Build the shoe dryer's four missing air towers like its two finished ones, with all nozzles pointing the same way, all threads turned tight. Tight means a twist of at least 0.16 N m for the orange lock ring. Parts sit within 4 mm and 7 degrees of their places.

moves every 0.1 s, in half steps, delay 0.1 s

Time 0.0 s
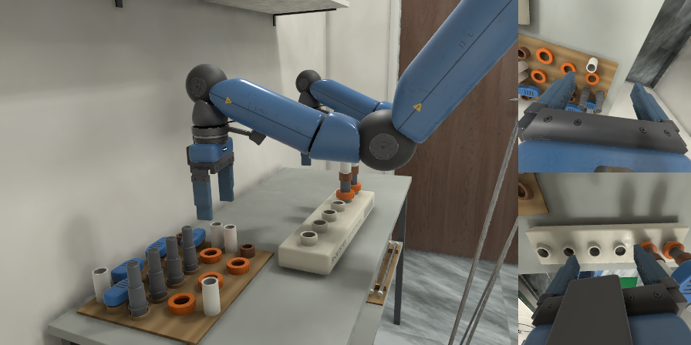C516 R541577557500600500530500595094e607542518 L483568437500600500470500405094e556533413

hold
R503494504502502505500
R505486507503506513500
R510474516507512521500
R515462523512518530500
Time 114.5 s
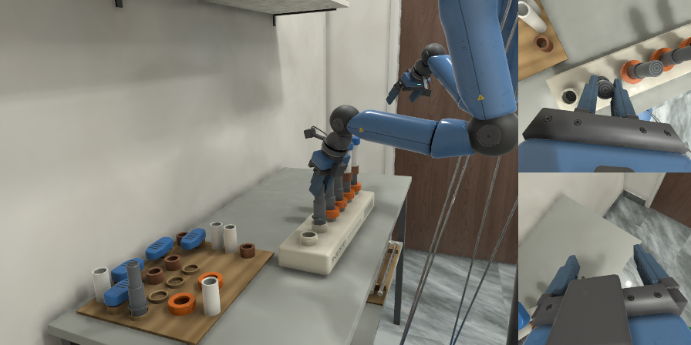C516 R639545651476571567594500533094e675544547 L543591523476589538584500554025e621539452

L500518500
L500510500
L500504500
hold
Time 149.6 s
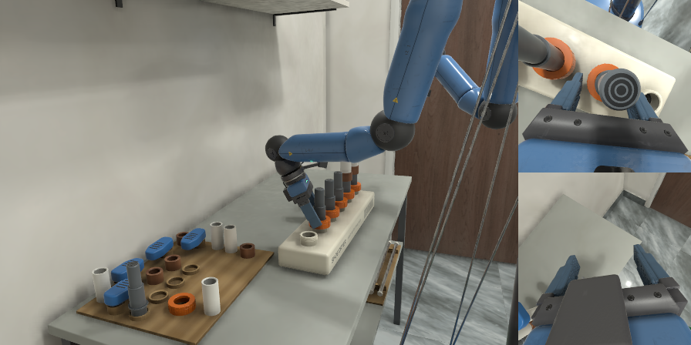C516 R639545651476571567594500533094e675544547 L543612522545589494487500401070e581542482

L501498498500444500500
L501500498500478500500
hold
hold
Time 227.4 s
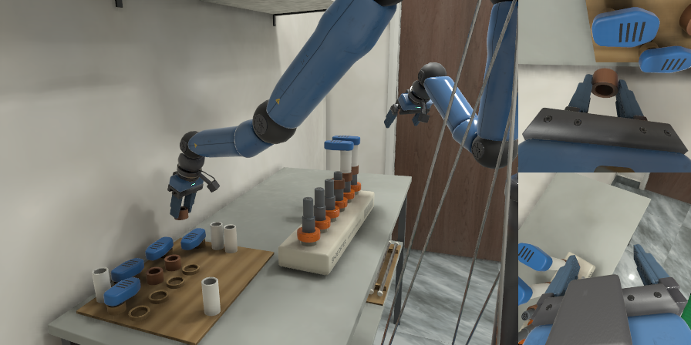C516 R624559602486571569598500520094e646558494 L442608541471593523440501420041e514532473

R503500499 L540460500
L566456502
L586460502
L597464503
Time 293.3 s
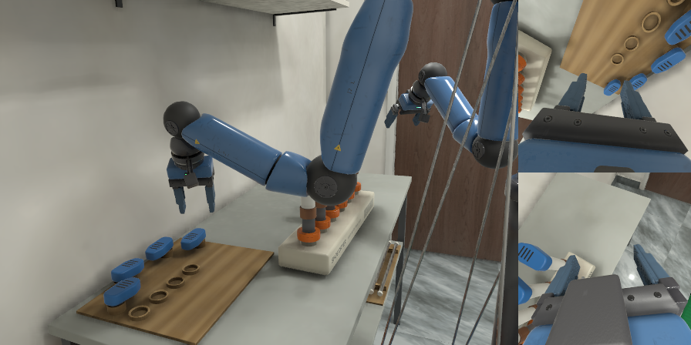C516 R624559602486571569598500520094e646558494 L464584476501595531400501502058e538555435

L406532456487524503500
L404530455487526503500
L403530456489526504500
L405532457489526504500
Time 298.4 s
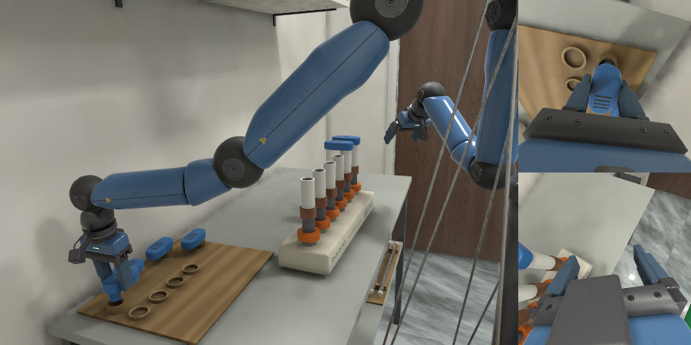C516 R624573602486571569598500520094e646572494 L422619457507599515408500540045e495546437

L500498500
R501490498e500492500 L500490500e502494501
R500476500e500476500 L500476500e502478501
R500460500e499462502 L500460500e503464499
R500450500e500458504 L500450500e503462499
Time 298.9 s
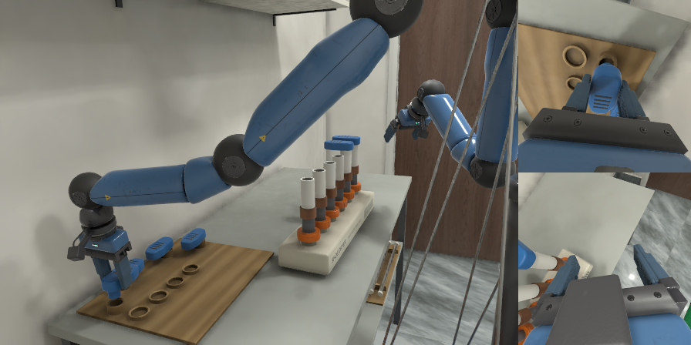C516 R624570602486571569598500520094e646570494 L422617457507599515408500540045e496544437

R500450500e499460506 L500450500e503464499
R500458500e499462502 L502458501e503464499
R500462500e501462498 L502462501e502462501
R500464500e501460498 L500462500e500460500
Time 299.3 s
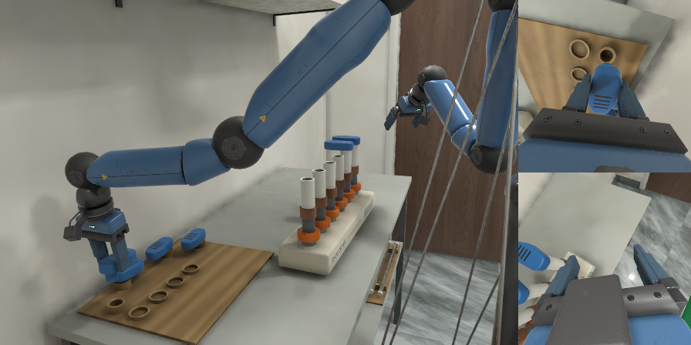C516 R624560602486571569598500520094e646561495 L422606457506599515408500540045e496535437

R502464501e501460498 L500462500e500460500
R503472499e502460492 L501472498e498460499
R501486498e502474492 L501486498e498472499
hold
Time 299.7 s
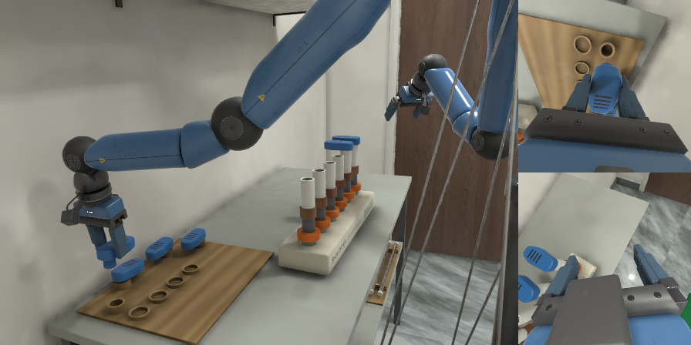C516 R624552602486571569598500520094e646552495 L422599457507599515408500540045e496526437

R500500500
hold
hold
L506482505
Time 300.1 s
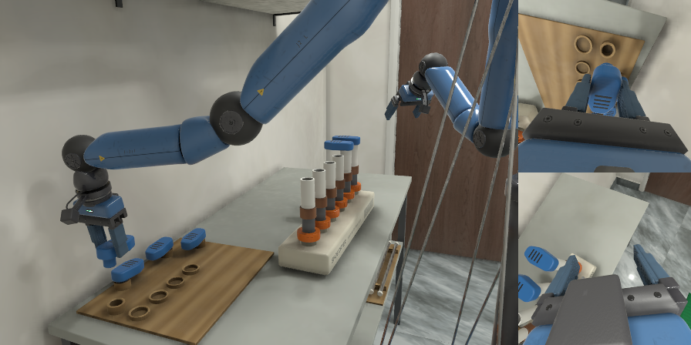C516 R624552602486571569598500520094e646551494 L422599457507599515408500540045e495525437

L516466512501498503500
L538460528
L559460543501496498500
L574464557501494498500
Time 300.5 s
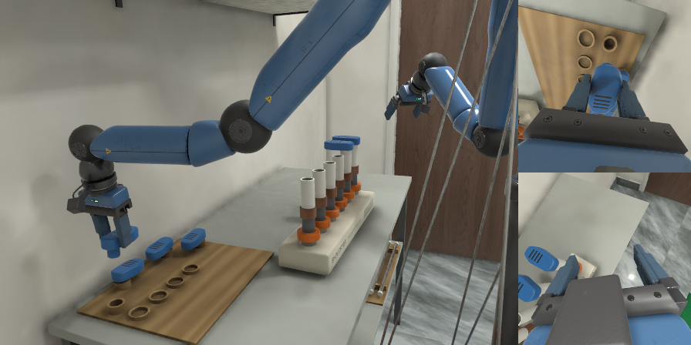C516 R624552602486571569598500520094e646551494 L425593460505599515408499539045e501530438

L582472565501492498500
L585476567501492498500
L585478567501490498500
L585480567502488496500
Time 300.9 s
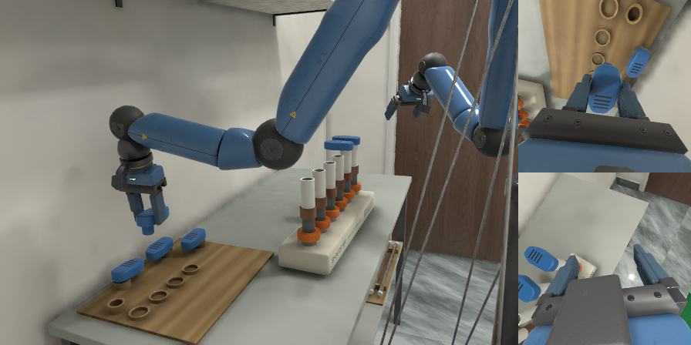C516 R624552602486571569598500520094e646551494 L443586473504599515406499534045e516539441

L585480567504488497500
L585478567503486499500
L585478567503484499500
L585478567504482497500
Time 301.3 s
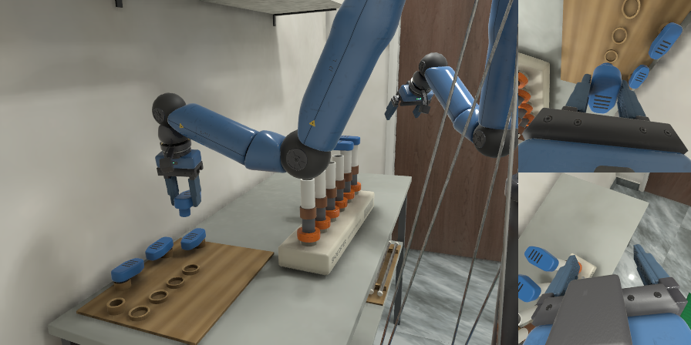C516 R624552602486571569598500520094e646551494 L461581488503598517403499524045e528545443

L582478568504480497500
L582478568503478499500
L583480566503476499500
L584480564503476499500
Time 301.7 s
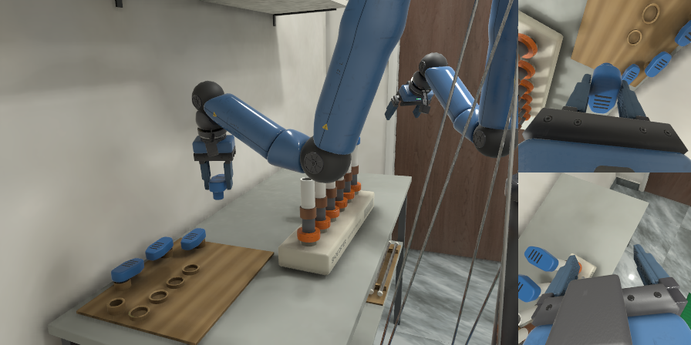C516 R624552602486571569598500520094e646551494 L480576502501598519400499509045e538547445

L584480564503476499500
L583480566504474500500
L583480566505472498500
L582480563505470498500
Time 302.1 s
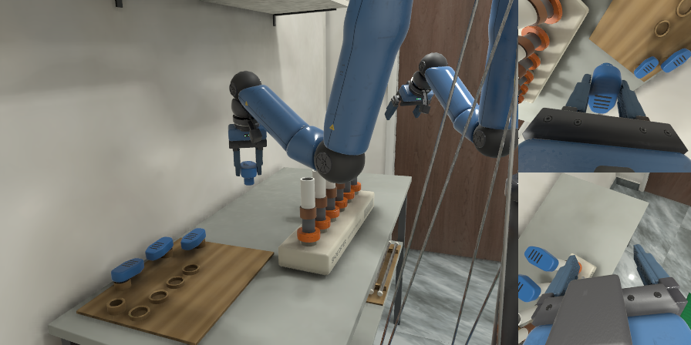C516 R624552602486571569598500520094e646551494 L496573515497598521400499492045e545548447

L582478565504470500500
L582478565504468500500
L581476567504466500500
L581474567504466500500
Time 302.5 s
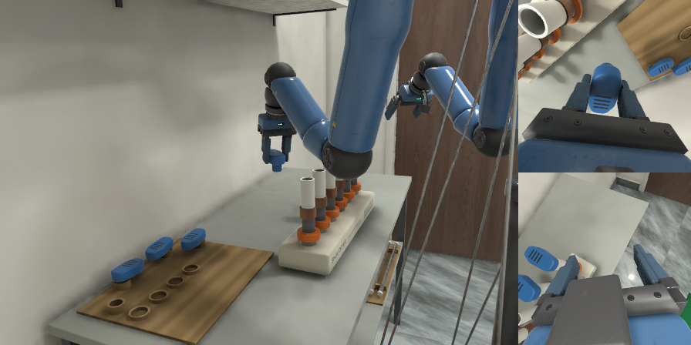C516 R624552602486571569598500520094e646551494 L517568531491597523406499467045e549548452

L582476565504464502500
L580478564504462502500
L582480565504460500500
L582488563501458498500
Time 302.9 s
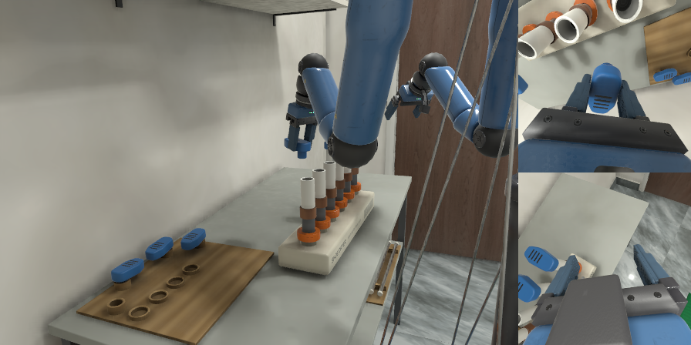C516 R624552602486571569598500520094e646551494 L535563545483596522418499442045e554544463

L584496560499456497500
L577504552498458495500
L568512543496462494500
L549516531497470492500
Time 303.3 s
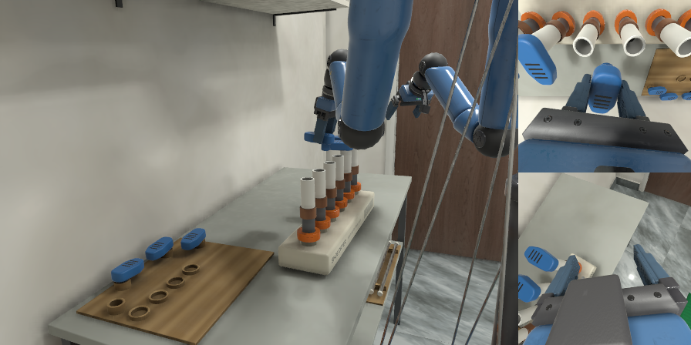C516 R624552602486571569598500520094e646551494 L553562558479597515441500419045e561537476

L533514519499480493500
L514508507500490496500
L504502500
hold
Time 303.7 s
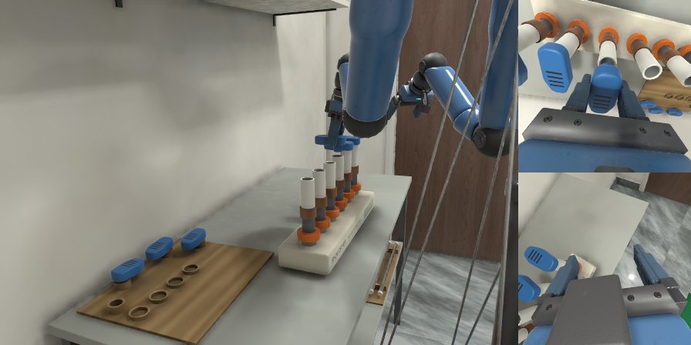C516 R624552602486571569598500520094e646551494 L561565563481598510455500411045e564533482

hold
L500508500501502503500
L498516499502502505500
L498518499
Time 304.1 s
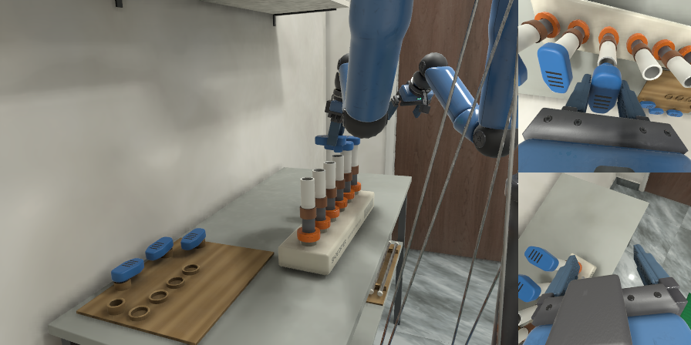C516 R624552602486571569598500520094e646551494 L561565563481598510455500411045e564534482

L500516500
L500520500
L500526500
L498524499
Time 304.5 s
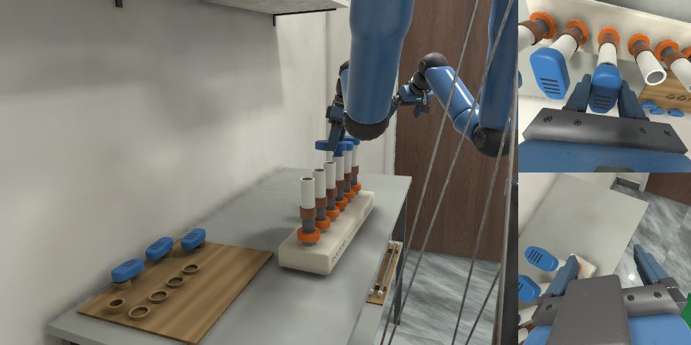C516 R624552602486571569598500520094e646551494 L561569563479597511455500411045e565535480

L500518500
L501510498
hold
hold
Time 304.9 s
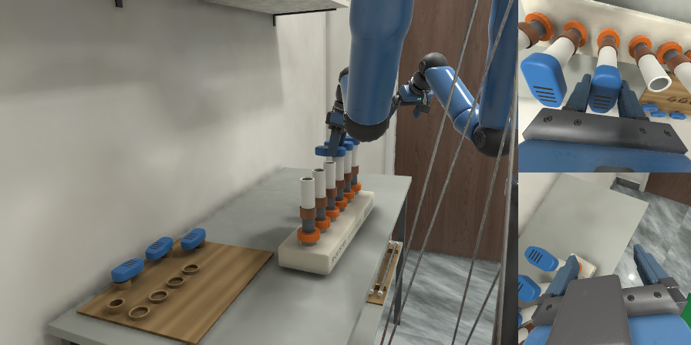C516 R624552602486571569598500520094e646551494 L561573563479597511455500411045e564535479

hold
L499504502500500500512
hold
hold
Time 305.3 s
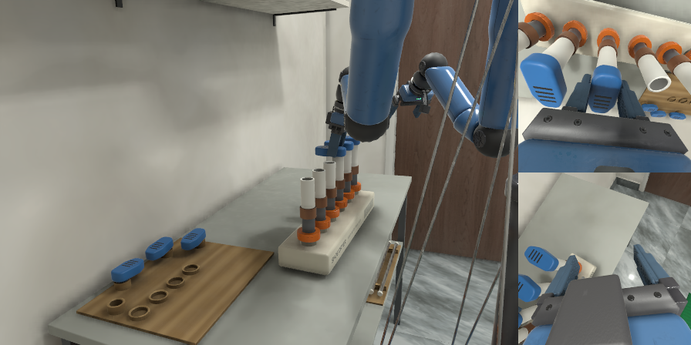C516 R624552602486571569598500520094e646551494 L561573563479597511455500411045e565535480

hold
hold
hold
L500478500
L497458501
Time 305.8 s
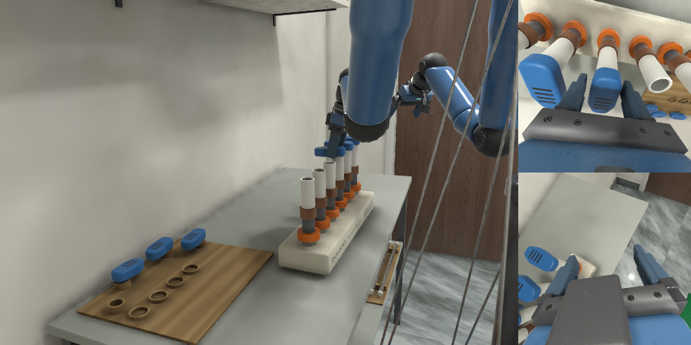C516 R624552602486571569598500520094e646551494 L561574563479597511455500411057e564535479

L484436505501506503500
L468424511502512505500
L445428513504520509500
L422440508506526510500
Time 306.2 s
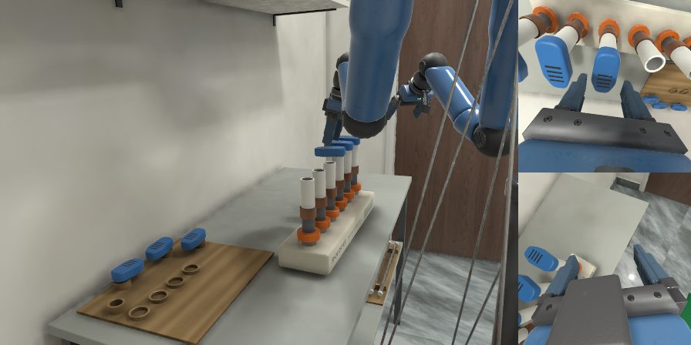C516 R625552602486571569598500520094e646551494 L557561564478597513451500413057e564533482

L407456494504528509500
L400474477504530506500
L402490458504528504500
L406498447503526504500
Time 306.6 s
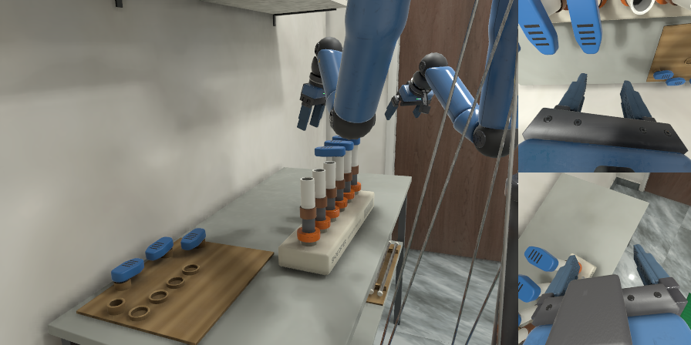C516 R625552602486571569598500520094e646551494 L541552564475595520436500424057e556534481

L410506439499524502500
L414510435498524499500
L417512434498524499500
L417514434500524500500
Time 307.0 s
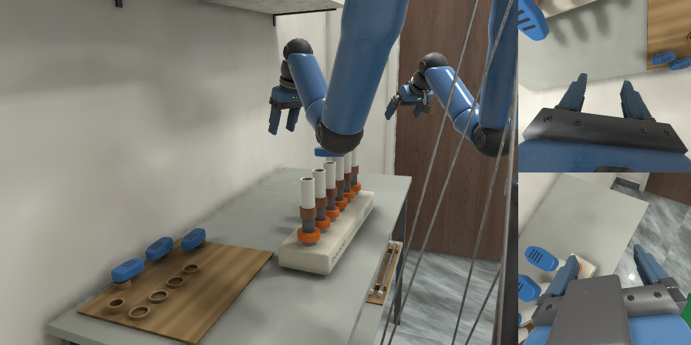C516 R624552602486571569598500520094e646551494 L518552551480594527420500440057e547540470

L416516436500526500500
L415516438497528501500
L414514439497530501500
L412514439499532502500
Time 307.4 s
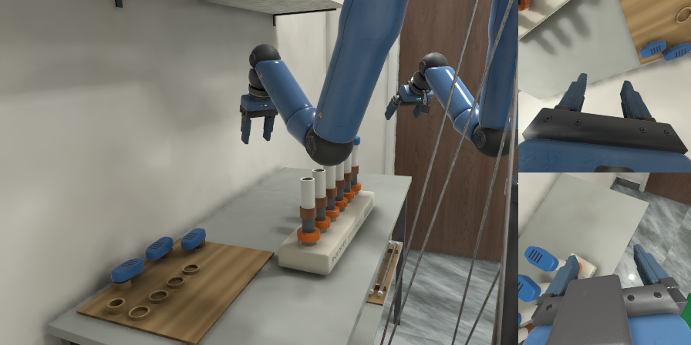C516 R624552602486571569598500520094e646551494 L499555537486594530410500457057e540543461

L411512440500532500500
L410510442500532500500
L410506444499530502500
L410502444499530502500
